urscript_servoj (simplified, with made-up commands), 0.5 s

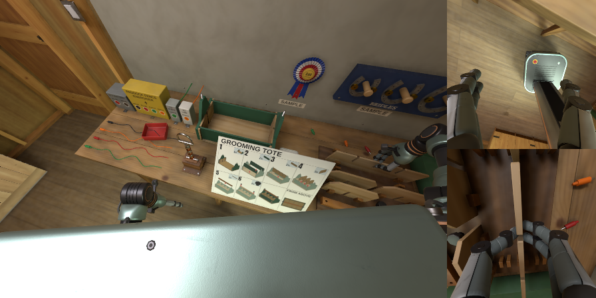R joints 14 61 44 60 -77 -18, 366 -742 95, 4 -2 -100, 92 -38 5, 1, tips 0 -11 144, 12 8 146, -12 8 146. L joints -31 6 127 5 -96 94, 251 254 29, 0 0 -100, 0 -100 0, 126, tips 0 75 145, 12 -74 147, -12 -74 147. Torso joints 837. Base. Camera 118 -6 742, 50 -3 -87, -6 -100 0
right: servoj([0.2367, 1.0635, 0.7625, 1.0549, -1.3411, -0.3059])
right: rq_move(253)
right: set_thumb([0.000, -0.011, 0.144])
right: set_index([0.012, 0.008, 0.146])
right: set_middle([-0.012, 0.008, 0.146])
left: servoj([-0.5345, 0.1118, 2.2224, 0.0947, -1.6833, 1.6382])
left: rq_move(0)
left: set_thumb([0.000, 0.075, 0.145])
left: set_index([0.012, -0.074, 0.147])
left: set_middle([-0.012, -0.074, 0.147])
set_torso([0.837])
set_base([0.000, 0.000, 0.0000])

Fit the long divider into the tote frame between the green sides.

right: servoj([0.1735, 1.1246, 0.8530, 1.1261, -1.3714, -0.2519])
right: rq_move(255)
right: set_thumb([0.000, 0.010, 0.133])
right: set_index([0.012, -0.010, 0.137])
right: set_middle([-0.012, -0.008, 0.138])
left: servoj([-0.5364, 0.1151, 2.2229, 0.0978, -1.6815, 1.6402])
set_base([0.000, 0.000, 0.0002])
